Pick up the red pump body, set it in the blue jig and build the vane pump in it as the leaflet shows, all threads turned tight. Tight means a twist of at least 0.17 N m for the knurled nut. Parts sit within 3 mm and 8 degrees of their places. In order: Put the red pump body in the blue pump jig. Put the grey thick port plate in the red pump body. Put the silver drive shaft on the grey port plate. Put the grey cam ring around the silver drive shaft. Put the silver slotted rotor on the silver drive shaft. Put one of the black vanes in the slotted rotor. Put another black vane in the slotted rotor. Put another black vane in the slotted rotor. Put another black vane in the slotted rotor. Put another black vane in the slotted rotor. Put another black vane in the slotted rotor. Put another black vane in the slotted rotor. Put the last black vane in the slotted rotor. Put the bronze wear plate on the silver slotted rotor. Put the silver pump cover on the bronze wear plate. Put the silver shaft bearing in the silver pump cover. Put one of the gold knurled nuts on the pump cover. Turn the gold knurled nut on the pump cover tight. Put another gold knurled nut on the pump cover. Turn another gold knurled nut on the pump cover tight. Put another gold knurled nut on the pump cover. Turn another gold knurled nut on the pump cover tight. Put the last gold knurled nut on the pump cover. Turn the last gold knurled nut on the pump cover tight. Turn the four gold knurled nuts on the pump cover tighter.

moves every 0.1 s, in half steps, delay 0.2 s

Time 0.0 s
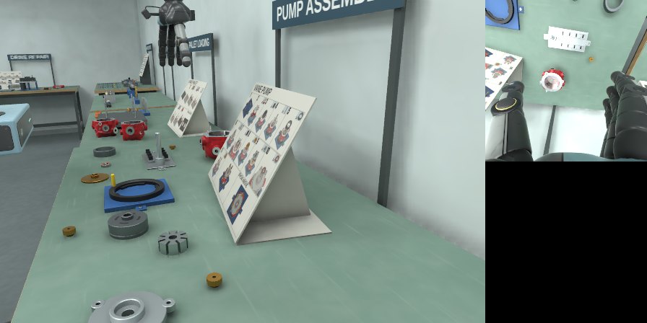C516 R452504555499600499457500590152t500408676i530590678m500590678r470590678e374387485

hold
B495500500
B483500500
B467500500
B453500500
B444500500
B443500500
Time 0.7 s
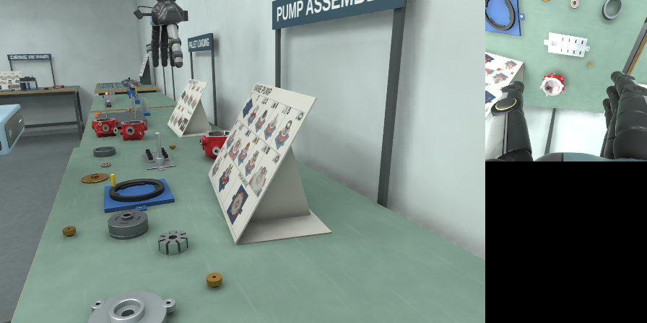C516 R444504551499600499457500590152t500408676i530590678m500590678r470590678e368387482

B449500500
B460500500
B476500500
hold
hold
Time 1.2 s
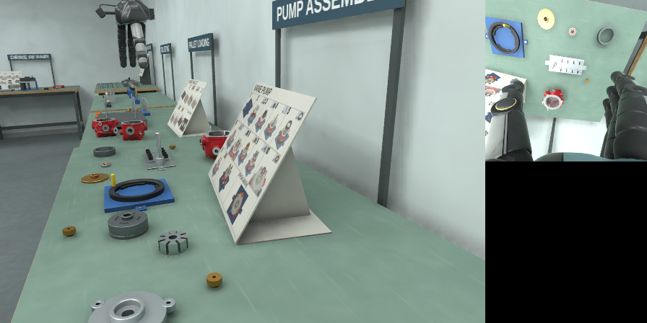C516 R422504541500600499457500590152t500408676i530590678m500590678r470590678e345387471

hold
hold
hold
hold
R522496504500510500500t500501500i500499500m500499500r500499500
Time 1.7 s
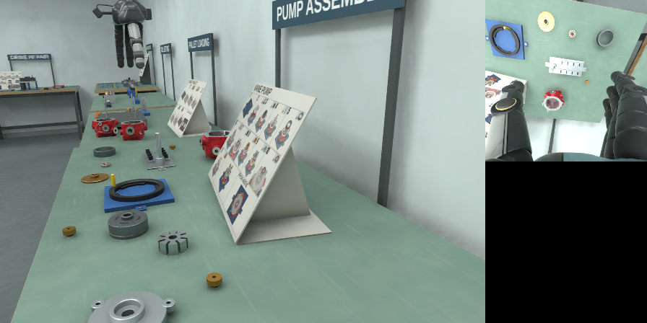C516 R421504540500600499457500590152t500408676i530590678m500590678r470590678e343387470

R544492507500524500500t500505500i500495500m500495500r500495500
R564502512500550500500
R569514514500576500500t500504500i500496500m500496500r500496500
R566520514500590500500t500503500i500496500m500496500r500496500
R560522510501594499500t500503500i500496500m500496500r500496500
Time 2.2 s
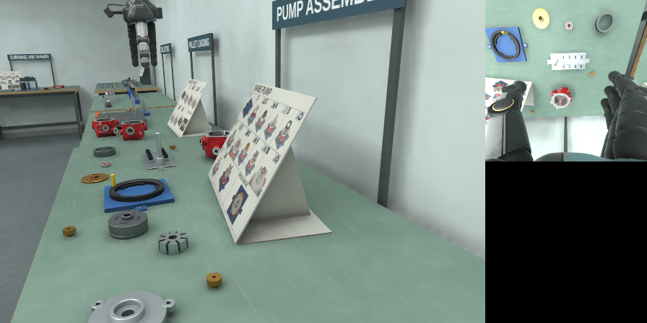C516 R430504542499600499480501598150t500412676i530585678m500585678r470585678e348389472

R557522510501592499500t500503500
R555524510501592499500t500501500i500501500m500501500r500501500
R555526510501592499500t500506502i500498501m500498501r500498501
R555528510499594499500t500499499i500500499m500500499r500500499
R552528510499594499500t500501500i500500499m500500499r500500499
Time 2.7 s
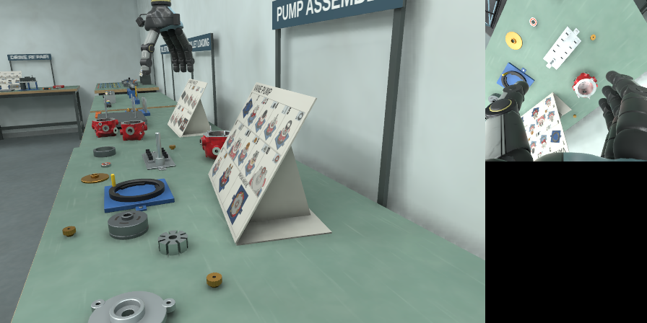C516 R446509545499600500558501581143t500416677i530582679m500582679r470582679e359396481

R550532511501592499500t500509502i500496501m500496501r500496501
R551534509501592499500t500500499i500500499m500500499r500500499
R552532507501592499500i500499500m500499500r500499500
R550536511500592497500i500502499m500502499r500502499
R549538510500592497500i500501500m500501500r500501500
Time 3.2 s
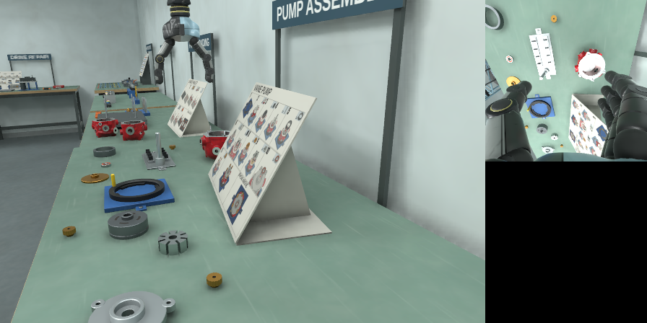C516 R459517547499600500599501512135t500421677i530579678m500579678r470579678e367403491

R545538508501592499500
R545540508501592499500
R542542508501592499500
R541546509501592499500
R539548508501592499500
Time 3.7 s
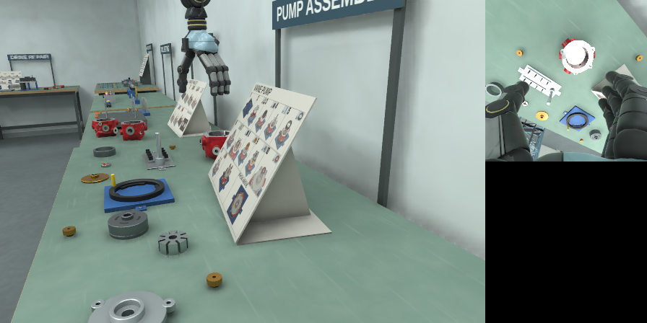C516 R471527549499600500576500435140t500417676i530580678m500580678r470580678e374413503

R538550506500594500500
R532556506500594500500
R529562506500588497500
R522564504500568497500
R515558502501544499500
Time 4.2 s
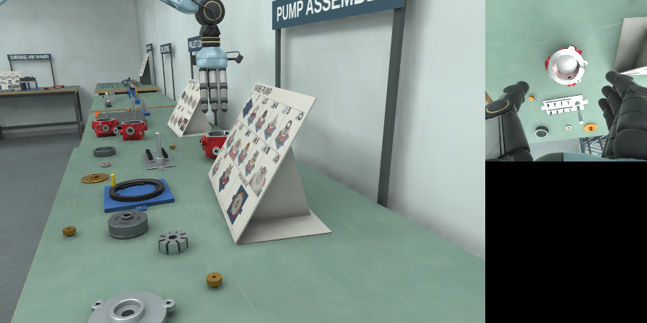C516 R480540551499600500504500400140t500417676i530580678m500580678r470580678e380425514

R508542500501522499500
R501522499
R499508501
R500502500
hold
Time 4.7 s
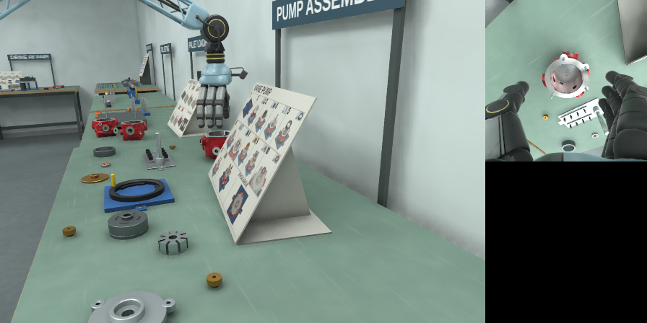C516 R483551551500600500475500403140t500417676i530580678m500580678r470580678e383433520

hold
hold
hold
R497520500
R495542497500502500500
R495560497
